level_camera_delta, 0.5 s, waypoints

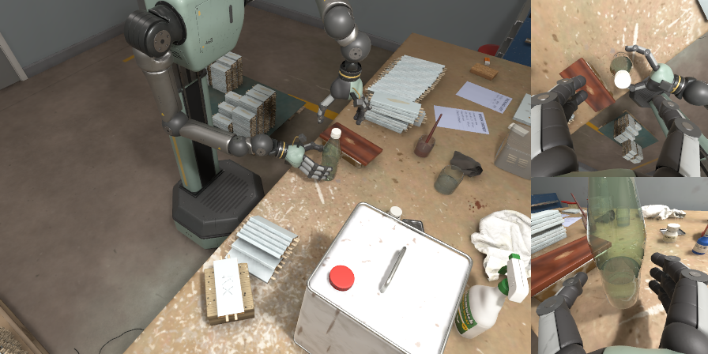R 218 866 815, 96 26 -8, -8 0 -100, 93, tips 0 -58 145, 23 53 146, 0 53 146, -23 53 146. L 238 675 824, 0 100 0, -99 0 -14, 97, tips 0 60 145, 23 -55 147, 0 -55 146, -23 -102 129. Camera 938, 1 76 65, 100 -1 0

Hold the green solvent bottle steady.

R506502500500500501494t500504500i500500500m500500500r500500500 L499501500500500500467t500486500i500522500m500521500r500500500
